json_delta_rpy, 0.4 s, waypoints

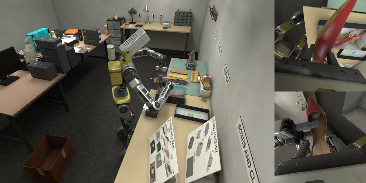R 372 -7 233, -13 96 -24, -14 -26 -96, 75. L 396 42 222, -15 -25 -96, 81 -58 2, 41. Base. Camera -133 -1363 1141, 16 79 -59, 98 -21 -1

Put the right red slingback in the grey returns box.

{"right": {"position": {"x": 22.5, "y": -82.2, "z": 12.5}, "rotation": {"roll": -5.8, "pitch": -1.8, "yaw": -2.3}}, "left": {"position": {"x": 3.7, "y": -2.1, "z": -3.8}, "rotation": {"roll": 0.4, "pitch": -0.6, "yaw": -1.5}, "grip": 0.01}}
